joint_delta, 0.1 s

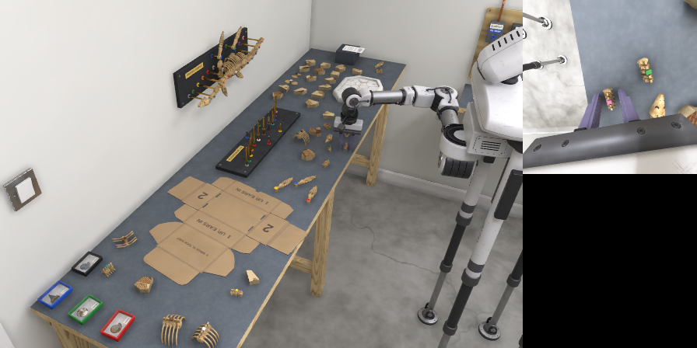R joints 89 97 -86 110 -83 92 -68, 626 -260 12, 0 -1 -100, 100 -1 0, 31. Torso joints 556. Base. Camera 531 1380 1062, 22 -77 -60, -96 -27 -1

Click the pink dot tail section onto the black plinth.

R500498497500498499500469
